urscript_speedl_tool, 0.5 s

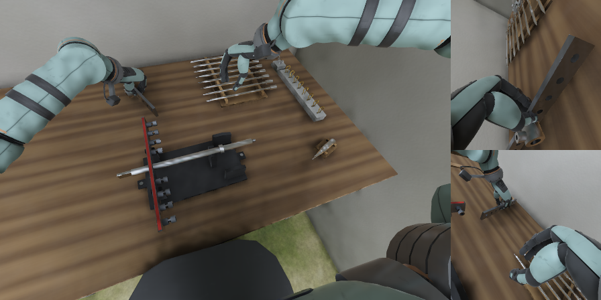R 29 306 383, -20 96 -17, -65 0 76, 26, tips 13 20 105, 17 59 105, 4 59 105. L -258 420 460, -25 94 23, -68 0 -74, 2, tips 12 -30 104, 18 -44 105, 4 -46 106. Base. Camera 471, 5 86 51, 100 -6 0

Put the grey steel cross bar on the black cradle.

speedl(in_tool([0.000, 0.000, 0.000, 0.00, 0.00, 0.00]), a=5) # right
rq_move(171) # right
set_thumb([0.000, 0.000, 0.000]) # right
set_index([0.000, 0.000, 0.000]) # right
set_middle([0.000, 0.000, 0.000]) # right
speedl(in_tool([0.006, -0.004, -0.001, -0.24, -0.01, -0.67]), a=5) # left
rq_move(255) # left
set_thumb([0.000, 0.000, 0.000]) # left
set_index([0.000, 0.000, 0.000]) # left
set_middle([0.000, -0.002, 0.000]) # left
set_base([0.000, 0.000, 0.000])
